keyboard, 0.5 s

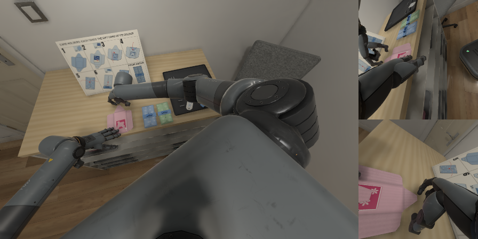R -349 650 434, 7 100 -3, -96 8 27, 34, tips 17 12 111, 27 81 112, 6 44 75, -13 40 67. L -401 658 169, -21 97 -12, -57 -22 -79, 48, tips 71 -87 87, 34 -146 93, 6 -157 96, -22 -148 92. Base. Camera 1529, 0 89 45, 100 0 0

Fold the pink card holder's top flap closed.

R> d5 f10 w5 q1 l3 x1 L> x4
